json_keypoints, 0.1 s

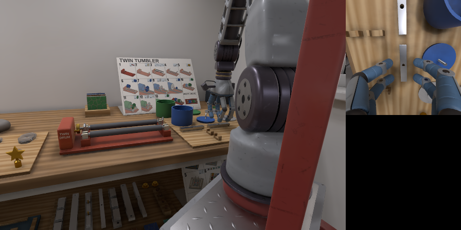R 555 -320 53, 0 1 -100, 87 -49 -1, 39, tips 18 -28 146, 18 28 146, -18 28 147, -18 -28 147. Base. Camera 205 420 290, 60 -75 -28, -78 -63 3
{"arm": {"points": [555.4, -321.1, 173.4, 529.1, -305.8, 53.6, 580.7, -334.8, 53.2], "thumb": [18.4, -27.6, 146.1], "index": [18.4, 27.6, 146.2], "middle": [-18.4, 27.9, 146.8], "ring": [-18.4, -27.8, 146.8]}, "base": [0.0, 0.0, 0.000]}

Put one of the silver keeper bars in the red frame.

{"arm": {"points": [555.5, -321.0, 167.4, 529.6, -306.1, 47.6, 580.2, -334.5, 47.2], "thumb": [18.4, -26.6, 147.1], "index": [18.4, 26.6, 147.2], "middle": [-18.4, 25.9, 146.8], "ring": [-18.4, -25.8, 146.8]}}
